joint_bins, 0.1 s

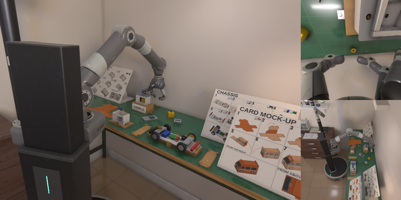R joints 26 43 1 79 -6 53 -105, 708 -281 92, 24 0 -97, 48 87 12, 33, tips 0 -29 158, 30 124 157, 0 27 160, -30 124 157. Torso joints 691. Base. Camera -641 -450 539, 93 15 -33, 19 -98 7

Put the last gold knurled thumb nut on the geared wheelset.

131 138 135 112 119 141 102 54 128 128 128 128 128 128 128 128 128 128 128 128 128 128 128 128
